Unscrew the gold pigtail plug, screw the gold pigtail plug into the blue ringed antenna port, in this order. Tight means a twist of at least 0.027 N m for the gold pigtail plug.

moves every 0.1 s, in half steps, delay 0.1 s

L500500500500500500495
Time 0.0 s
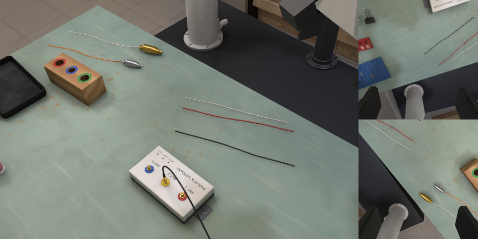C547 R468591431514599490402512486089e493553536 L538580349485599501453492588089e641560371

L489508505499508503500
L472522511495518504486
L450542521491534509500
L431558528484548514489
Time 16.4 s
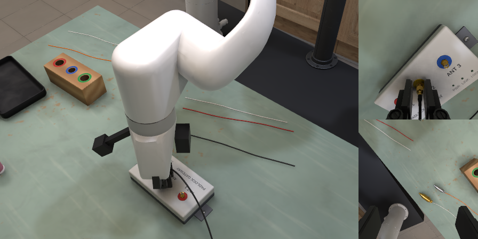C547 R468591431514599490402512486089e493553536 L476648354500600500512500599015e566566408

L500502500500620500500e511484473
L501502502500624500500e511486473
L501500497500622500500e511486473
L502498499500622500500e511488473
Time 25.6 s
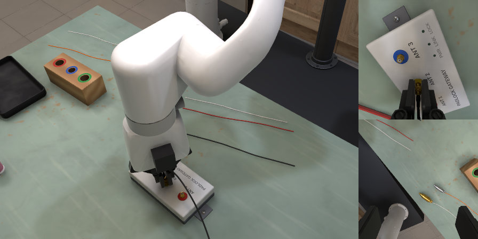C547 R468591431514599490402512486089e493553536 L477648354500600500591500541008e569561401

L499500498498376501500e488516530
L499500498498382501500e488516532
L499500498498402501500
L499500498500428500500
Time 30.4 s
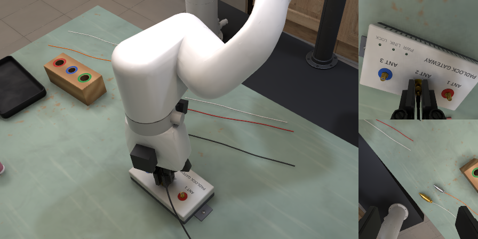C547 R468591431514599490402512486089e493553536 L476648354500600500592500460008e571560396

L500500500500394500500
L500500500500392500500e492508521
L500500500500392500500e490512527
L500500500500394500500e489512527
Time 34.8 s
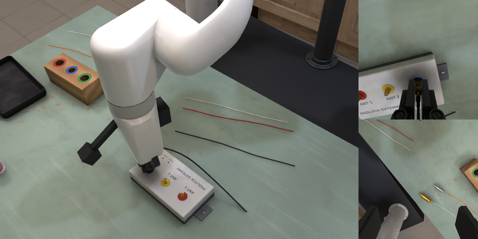C547 R468591431514599490402512486089e493553536 L468647362500600500450500587007e562571413

L500506500
L500508500
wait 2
L502508504
hold
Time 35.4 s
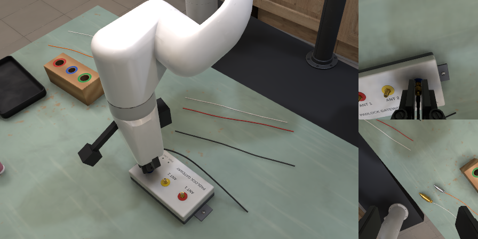C547 R468591431514599490402512486089e493553536 L468647362500600500450500587007e561572414

L500508504
L496504502
L496504500
L495504498
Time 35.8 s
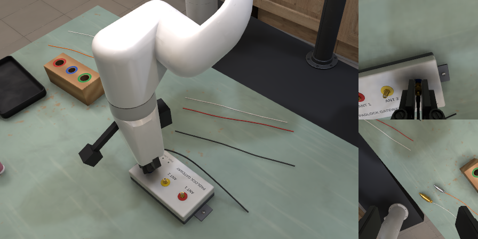C547 R469591431514599490402512486089e493553536 L469648362500600500450500587007e561572414

L496504497
L497504495
L500504496
L503504496
L504504498
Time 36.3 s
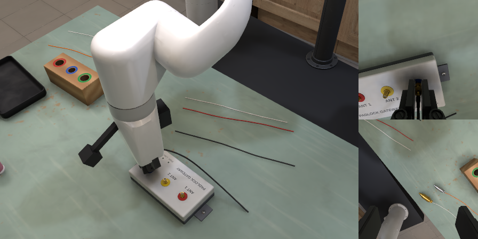C547 R468591431514599490402512486089e493553536 L469648362500600501450500587007e561572413

L504504500
L503504501
L502504504
L501504502
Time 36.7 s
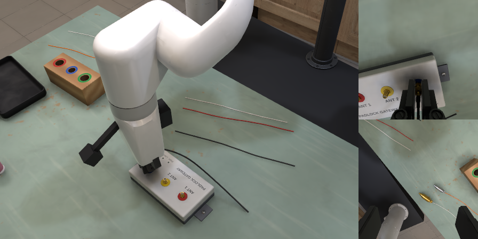C547 R468591431514599490402512486089e493553536 L469648362499600500450500587007e562572414

L500504500
hold
hold
L500504500500520500500
L500504500500544500500
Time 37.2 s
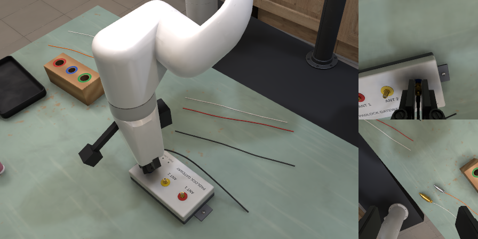C547 R468591431514599490402512486089e493553536 L469648362500600500450500587007e561572414

L500504500500572500500e504490485
L500504500500594500500e504488480
L500504500500606500500e507486477
L500504500500608500500e508484474
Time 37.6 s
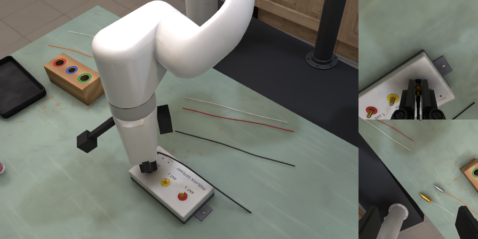C547 R468591431514599490402512486089e493553536 L469648362500600500491500600007e562570411

L500502500500608500500e508484474
L500502500500610500500e508486474
L500502500500608500500e506488475
L500502500500608500500e506488475
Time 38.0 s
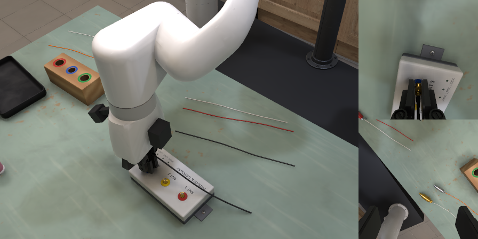C547 R468591431514599490402512486089e493553536 L469648362500600500553500585007e564566406

L500502500502608499500e506490475
L500502500500608500500e504490476
L500502500500608500500e505492478
L500502500500606500500e504492480
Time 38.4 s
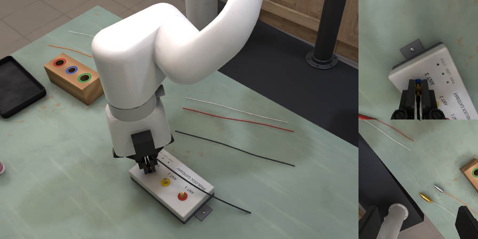C547 R468591431514599490402512486089e493553536 L469648362500600500598500518007e566564402

L500502500500586500500
L500502500500560500510
L500502500500512500507
L500500500500466500500
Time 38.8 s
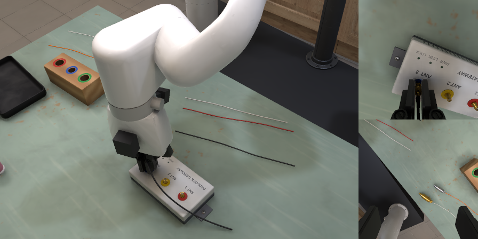C547 R468591431514599490402512486089e493553536 L469648362500600500593500462007e567563398

L500498500500420500500
L499498498500394500500e493510523
L500500500500380500500e491512528
L498498501500380500500e491512528
